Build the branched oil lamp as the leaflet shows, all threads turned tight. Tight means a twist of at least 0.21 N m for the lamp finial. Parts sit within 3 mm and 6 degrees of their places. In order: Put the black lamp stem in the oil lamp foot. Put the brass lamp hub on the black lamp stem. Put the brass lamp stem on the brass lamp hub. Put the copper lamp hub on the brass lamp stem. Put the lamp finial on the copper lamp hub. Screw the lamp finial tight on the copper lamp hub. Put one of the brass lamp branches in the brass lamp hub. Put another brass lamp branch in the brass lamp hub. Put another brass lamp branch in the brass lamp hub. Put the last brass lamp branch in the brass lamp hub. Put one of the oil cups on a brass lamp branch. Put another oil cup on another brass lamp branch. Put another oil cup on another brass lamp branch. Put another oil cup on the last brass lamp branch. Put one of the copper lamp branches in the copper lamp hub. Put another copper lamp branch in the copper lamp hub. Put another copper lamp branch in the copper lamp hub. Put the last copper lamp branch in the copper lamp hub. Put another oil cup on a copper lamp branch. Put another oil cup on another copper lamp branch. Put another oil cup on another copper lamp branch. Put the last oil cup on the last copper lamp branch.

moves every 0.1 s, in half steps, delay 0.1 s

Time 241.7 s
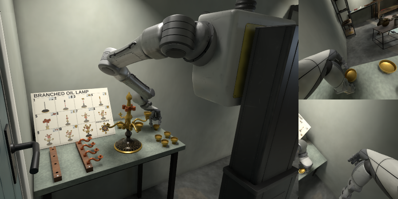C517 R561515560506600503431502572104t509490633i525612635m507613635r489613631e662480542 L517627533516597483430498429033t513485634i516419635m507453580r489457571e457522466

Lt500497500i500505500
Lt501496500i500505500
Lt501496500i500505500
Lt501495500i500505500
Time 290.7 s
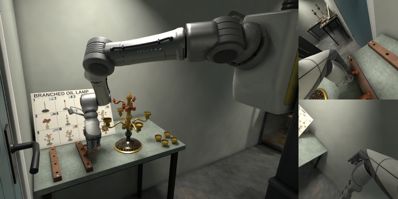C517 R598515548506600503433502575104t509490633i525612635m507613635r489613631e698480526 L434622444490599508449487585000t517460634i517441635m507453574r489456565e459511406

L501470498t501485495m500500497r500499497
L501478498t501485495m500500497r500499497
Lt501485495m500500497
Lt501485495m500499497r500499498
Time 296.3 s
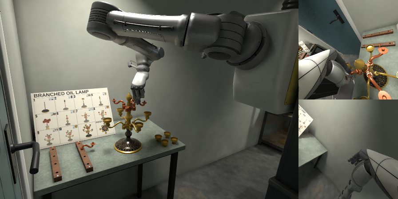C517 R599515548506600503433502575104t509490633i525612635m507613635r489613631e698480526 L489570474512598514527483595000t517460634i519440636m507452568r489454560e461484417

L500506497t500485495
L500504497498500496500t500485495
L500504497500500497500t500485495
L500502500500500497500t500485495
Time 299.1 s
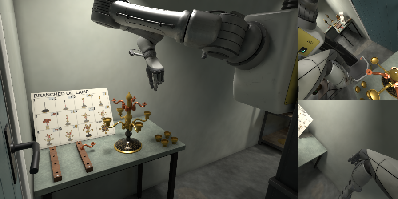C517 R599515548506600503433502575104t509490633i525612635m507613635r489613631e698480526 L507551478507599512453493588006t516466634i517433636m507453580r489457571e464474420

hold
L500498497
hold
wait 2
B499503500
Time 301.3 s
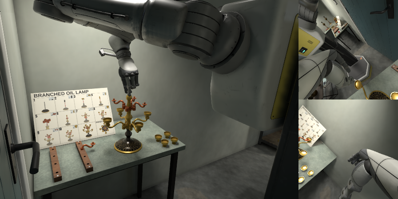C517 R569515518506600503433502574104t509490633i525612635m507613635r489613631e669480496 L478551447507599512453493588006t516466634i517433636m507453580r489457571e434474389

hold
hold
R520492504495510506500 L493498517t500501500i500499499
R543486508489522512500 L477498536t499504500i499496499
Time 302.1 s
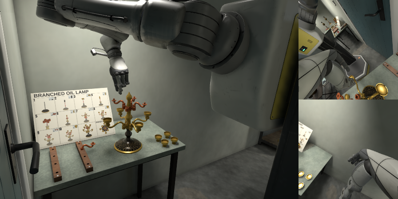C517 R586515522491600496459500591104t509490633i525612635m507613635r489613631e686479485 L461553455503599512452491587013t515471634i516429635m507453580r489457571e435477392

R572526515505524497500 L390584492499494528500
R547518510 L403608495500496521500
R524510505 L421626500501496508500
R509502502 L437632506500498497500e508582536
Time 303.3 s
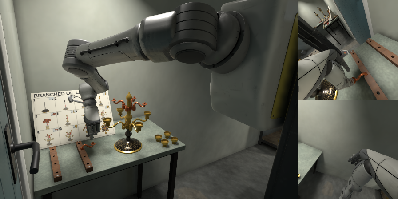C517 R597520525492600499469499595104t509490633i525612635m507613635r489613631e694477479 L431614460494599510449488585013t515471634i516429635m507453580r489457571e443515408

hold
hold
hold
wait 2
R500498497
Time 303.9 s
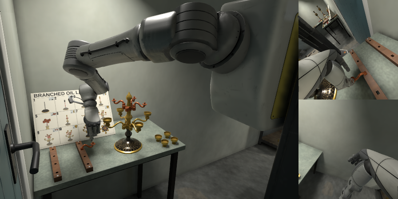C517 R597520525492600499469499595104t509490633i525612635m507613635r489613631e694477479 L430614460493599510449488585013t515471634i516429635m507453580r489457571e443515408

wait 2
R500498497 L491520495t500496500i500502500
L483540493t501495500i501503500
L481548491498500499500
L484538494t500497499
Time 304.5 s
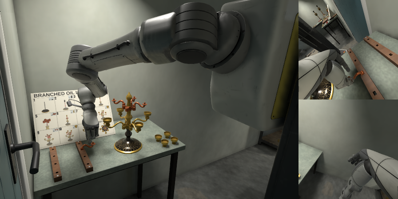C517 R597520525492600499469499595104t509490633i525612635m507613635r489613631e693477479 L428619459493599510449488585009t516467634i517431635m507453580r489457571e445518409

R500498497 L490524494t500500501i499499500
L494514495t500501500i499499500
Lt500496499i500503499m500500499r500500499
Lt500500499i500500501m500500501r500500501
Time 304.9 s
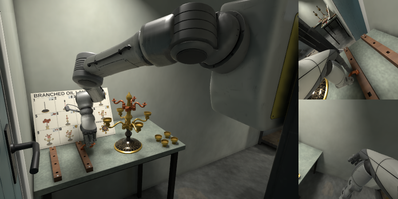C517 R597520525492600499469499595104t509490633i525612635m507613635r489613631e693477479 L426625458494599509449489585008t516466634i516431635m507453580r489457571e449524411

Lt500499500i500499500r500500501
Lt500497499i500502499m499500500r500500499
Lt500501501i500501500m499500500r500500499
Lt500498501i500502501r500500499
Lt500499501i500501501r500500501
Lt500496500i500504500
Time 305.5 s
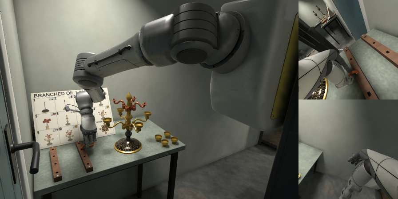C517 R597520525492600499469499595104t509490633i525612635m507613635r489613631e693477479 L426625459494599510449488585005t516464634i517433635m506453580r489457570e449524411

Lt501495500i501506500
Lt501495500
Lt501496500i501505500
Lt500497499i500504499
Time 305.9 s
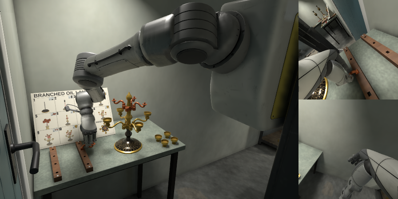C517 R597520525492600499469499595104t509490633i525612635m507613635r489613631e693477479 L426625459493599510449488585000t517460635i518437636m506453580r489457571e449524411

L501498496t501491496i501510496m501500498r500500498
Lt501486494i502515494m501500496r500500497
Lt502484494i503515494r500500497
L503494497t501484495m500500496r500500497
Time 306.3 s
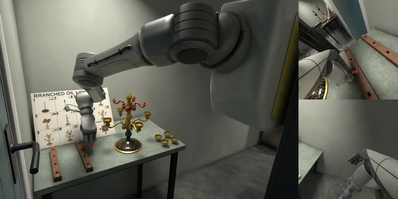C517 R597520525492600499469499595104t509490633i525612635m507613635r489613631e693477479 L426625458494599510449488585000t517459634i517439635m507453578r489457570e449524411

L503490497t501485495m500500497r500500497
L500482497t501485495m500500497r500500497
L500476497t501485494m500500497r500500497
L501472498t501485494m500500497r500499497
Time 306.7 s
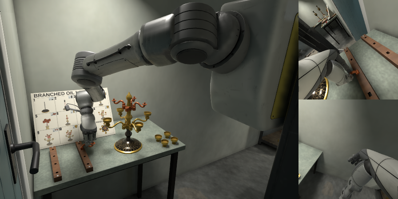C517 R597520525492600499469499595104t509490633i525612635m507613635r489613631e693477479 L426622458493599510449488585000t517459634i519439635m507453574r489457566e447522410

L503472497t501485495m500500497r500499497e493478502
L501480496t501485495m500500497r500499497
Lt501485495m500499497r500499498
hold
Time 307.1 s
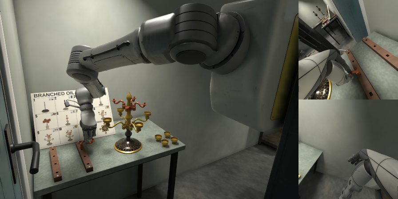C517 R597520525492600499469499595104t509490633i525612635m507613635r489613631e693478479 L426618458493599510449488585000t517459634i519439635m507453570r489456562e445518409

Lt502485495r500499499
L501494498
L501478498
L504458501500496500500
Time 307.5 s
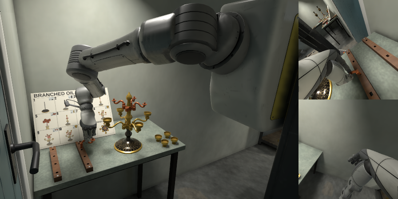C517 R597520525492600499469499595104t509490633i525612635m507613635r489613631e693478479 L426618458494599510449488585000t517459634i519439636m507452568r489454561e445518409

L509428508500484500500
L517402517501470498500
L525380530503452500500e482430490
L535370539503440500500e485424490
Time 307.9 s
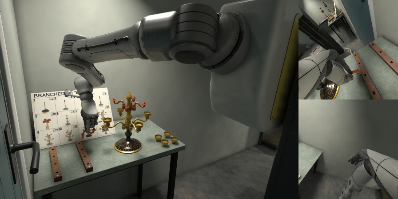C517 R597520525492600499469499595104t509490633i525612635m507613635r489613631e693478479 L428602461492599509437488577000t517458634i519439636m507452568r489454561e441510406

L544364547506430500500e485424487
L550366549507422498500e484430476
L554370550510414501500e484424470
L560376547510408504500e486420461
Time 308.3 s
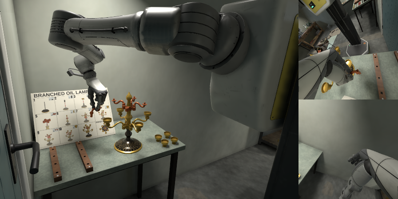C517 R597520525492600499469499595104t509490633i525612635m507613635r489613631e693478479 L437576471487599508408485536000t517458634i519439636m507452568r489454561e437494401

L561390540510406504500e489424455
L559404533509406505500e493430457
L551422524507412504500e498436463
L546436517506416505500e502440470
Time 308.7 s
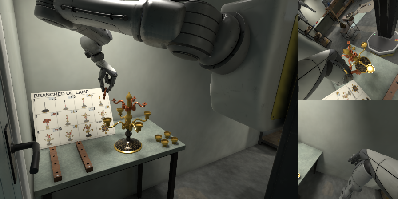C517 R597520525492600499469499595104t509490633i525612635m507613635r489613631e693478479 L448555479478598501406479473000t517458634i519439636m507452568r489454561e434478392

L540450509505422504500e505446476
L538460502505426504500e509450481
L532468496504430501500e508458485
L529476491503432500500e506468487
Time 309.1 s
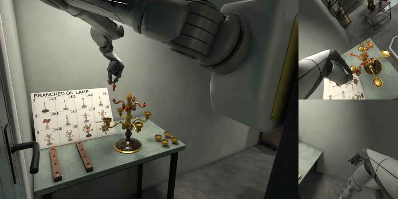C517 R597520525492600499469499595104t509490633i525612635m507613635r489613631e693478479 L456546480477597491434478428000t517458634i519439636m507452568r489454561e435465386

L527482487503434500500e505476491
L524488484503434500500e502486491
L521492479504430498500e499494489
L521500473505428497500e496502489
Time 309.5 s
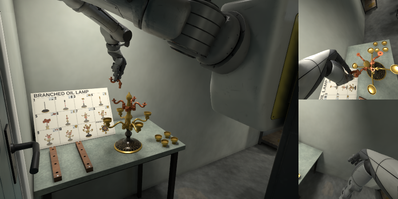C517 R597520525492600499469499595104t509490633i525612635m507613635r489613631e693477479 L461543477483597483474479406000t517458634i519439636m507452568r489454561e436460382

L520506465505424497500e495506490
L519512460507420495500e494512495
L517522454508416497500e495518503
L518532449507412498500e497522516
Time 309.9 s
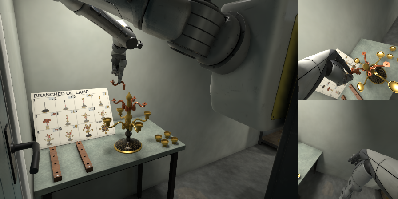C517 R597520525492600499469499595104t509490633i525612635m507613635r489613631e693478479 L465545470495598481526483405000t517458634i519439636m507452568r489454561e435461380

L516544445507408501500e499522528
L513556445506406502500e503530545
L513562455503412503500e507532559
L511562470502420501500t504485494i501515494m500499499r500499499e513538570
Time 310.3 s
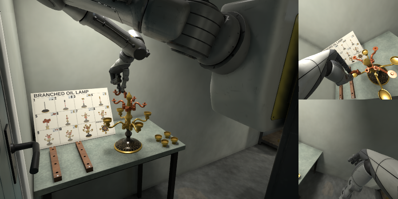C517 R597520525492600499469499595104t509490633i525612635m507613635r489613631e693478479 L469554460506599487578488439000t517458634i519439636m507452568r489454561e435465383

L508552488500438503500t504485494e516530567
L506538502499458502500t504485494
L505520504499478502500t504485495
Lt504485495
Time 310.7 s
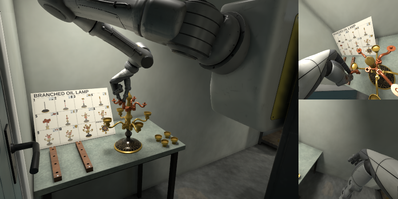C517 R597520525492600499469499595104t509490633i525612635m507613635r489613631e693478479 L470564459509599491596489473000t517458634i517439635m507451567r489453560e437471395

hold
hold
hold
hold
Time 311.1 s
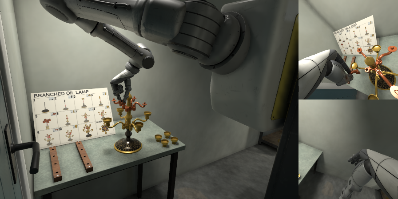C517 R597520525492600499469499595104t509490633i525612635m507613635r489613631e693478479 L471564459509599491596489474000t517459634i517439635m507451567r489453560e437472397

hold
L498500499
hold
hold
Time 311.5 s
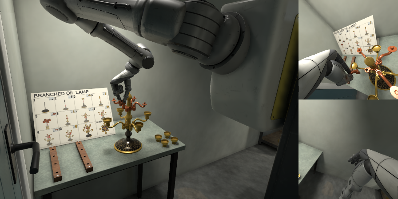C517 R597520525492600499469499595104t509490633i525612635m507613635r489613631e693478479 L470564459509599491596489474000t517459634i517439635m507451567r489453560e437472397

hold
L506498511
L510498525
L513500530
L510502525502500501500
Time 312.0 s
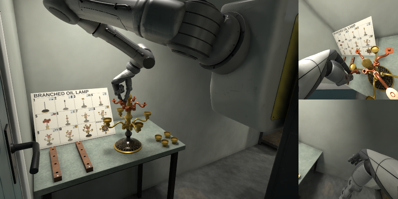C517 R597520525492600499469499595104t509490633i525612635m507613635r489613631e693478479 L472564462509599491596489474000t517459634i517439635m507451567r489453560e438472399

L507502514
L502502504
L501502498
L500504497
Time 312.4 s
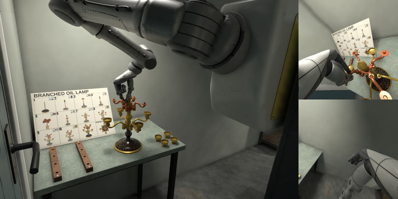C517 R597520525492600499469499595104t509490633i525612635m507613635r489613631e693478479 L473565465508599491596490474000t517459634i517439635m507451567r489453560e440473403

L500506497
L500506497
L500506497
L500504497
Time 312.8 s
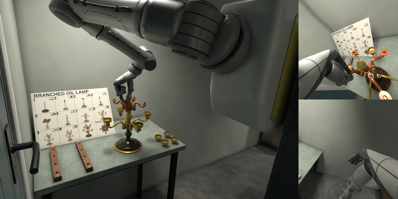C517 R597520525492600499469499595104t509490633i525612635m507613635r489613631e693478479 L473567465508599491596490474000t517459634i517439635m507451567r489453560e440475403

L500502494
L500500494
L500502494
L500504497
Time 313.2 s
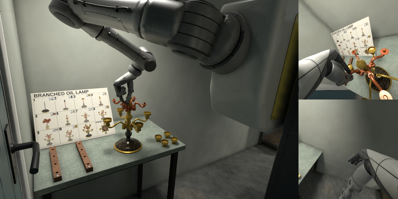C517 R597520525492600499469499595104t509490633i525612635m507613635r489613631e693478479 L473567465508599491596490474000t517459634i517439635m507451567r489453560e440475403

L500506500
L500506500
hold
L500500497
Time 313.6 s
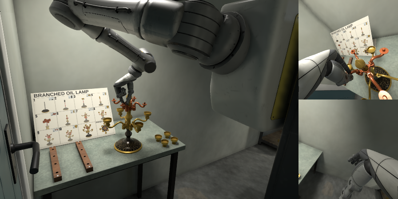C517 R597520525492600499469499595104t509490633i525612635m507613635r489613631e693478479 L473569465508599491596490474000t517459634i517439635m507451567r489453560e440476403

hold
hold
hold
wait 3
L500500500494500500500
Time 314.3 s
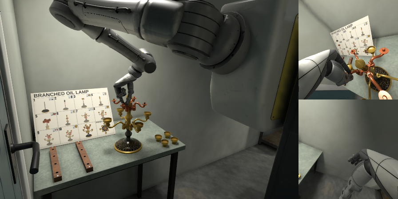C517 R597520525492600499469499595104t509490633i525612635m507613635r489613631e693478479 L473569465508599491596490474000t517459634i517439635m507451567r489453560e440476404

L502502501489500504500
L502502501489500504500
L502504501492500503500
L500506500493500502500
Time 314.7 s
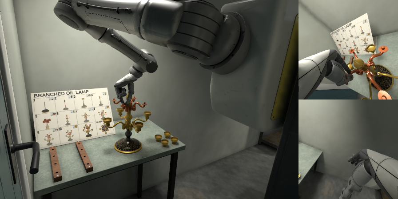C517 R597520525492600499469499595104t509490633i525612635m507613635r489613631e693478479 L473570466506599484596490475000t517459634i517439635m507451567r489453560e442476407

L500506497
L500504497497500500500
L500502497497500500500
hold
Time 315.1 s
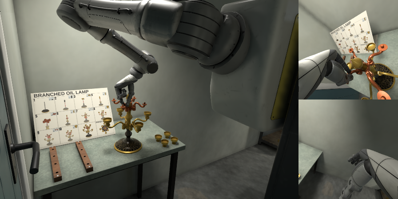C517 R597520525492600499469499595104t509490633i525612635m507613635r489613631e693478479 L473571466506598482596490475000t517459634i517439635m507451567r489453560e443477409

hold
Lt502489496i502511496
L497496497t501496499i501504499
L493480496t500501500i500499500e501480496
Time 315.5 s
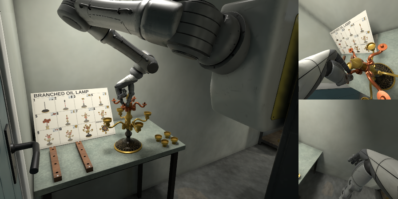C517 R597520525492600499469499595104t509490633i525612635m507613635r489613631e693478479 L473571466506598481596490475000t517459634i517439635m507451567r489453560e443477409

L491458495
L505428497502504501500t500501500
L530410499504510498500t499505500i499496500m500501505r500502504
L570412511508526494500t499508500i499492500m500501504r500503507
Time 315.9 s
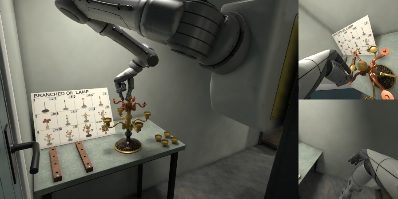C517 R597520525492600499469499595104t509490633i525612635m507613635r489613631e693478479 L473561466505598482596490473000t517460634i517438635m507451568r489453560e443471407

L605436523513542488500t498510500i499489500m500501508r500503507e518468513
L623482533513552482500t498511500i499488500m500500505r500501506
L625524540511556478500t498512500i499488500m499499504r500500505
L615564542511554478500t498512500i500489500m499500502
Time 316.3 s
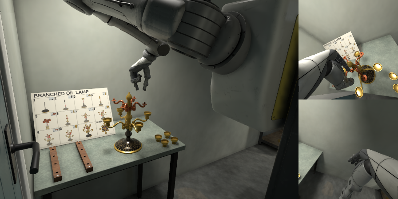C517 R597520525492600499469499595104t509490633i525612635m507613635r489613631e693478479 L495552471510599488583485446016t515471634i516426635m507452576r489457568e446465409

L603590540514552481500t498512500i500489500m500500502e516588551
L589608535516548485500t498510500i500491500m500500502r500500501e511602545
L579618532519544487500m500501503e511618536
L570626527522540487500e513630525
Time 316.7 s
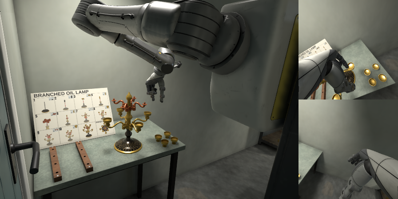C517 R597520526492600499469499595104t509490633i525612635m507613635r489613631e693478479 L515570480517598491557483419036t513485634i516413635m507452578r489456571e449480419

L563634526522538487500e514640512
L553636525521536489500e514636502
L547638522518534489500e519636493
L539630516513530488500e520624486
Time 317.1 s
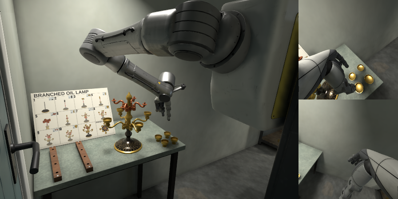C517 R597520525492600499469499595104t509490633i525612635m507613635r489613631e693477479 L528596487522597499533491406038t512487634i516412635m507453580r489456571e453505423

L530612511511526488500e520604483
L520584504508520491500e516576485
L513560501505514494500e513554488
L506530500
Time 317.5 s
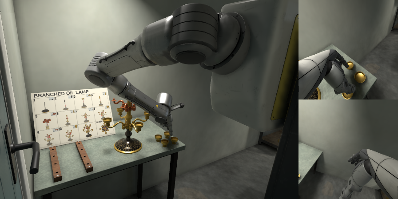C517 R597520525492600499469499595104t509490633i525612635m507613635r489613631e693478479 L534616490528596500516495401038t512487634i516412635m507453580r489456571e457525421

hold
hold
hold
L511518499t500497500i500502500
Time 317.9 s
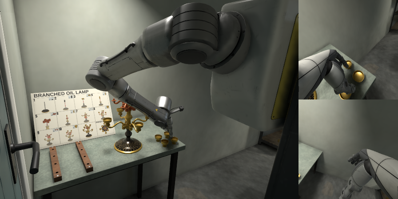C517 R597520525492600499469499595104t509490633i525612635m507613635r489613631e693477479 L534619490529596500514496401038t512487634i516412635m507453580r489456571e458528420

L526536501501500498500t501494500i500505500
L531542501
L526534501t500497500i500505500
L518522500t500499500i500505500
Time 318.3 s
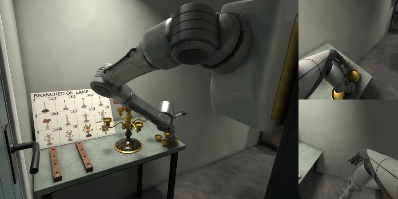C517 R597520525492600499469499595104t509490633i525612635m507613635r489613631e693477479 L539625490530595500514496401031t513482634i516416635m507453580r489456571e462535420

L510512498t500499500i500505500
Lt500498500i500505500
L500500497t501496500i500505500
Lt501496500i500505500
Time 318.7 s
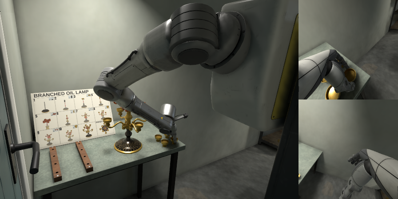C517 R597520525492600499469499595104t509490633i525612635m507613635r489613631e693477479 L541628491530595501514496401026t514480634i516422635m507453580r489456571e464538421

Lt501495500i500505500
Lt500497499i500503499
Lt501493499i501507499m500500498r500500498
L500494497t500489498i501511498m500500496r500500497e502492507
L500490497t500489498i501511498r500500497e501488508
L498482499t501487498i501512497m500500497r500500497
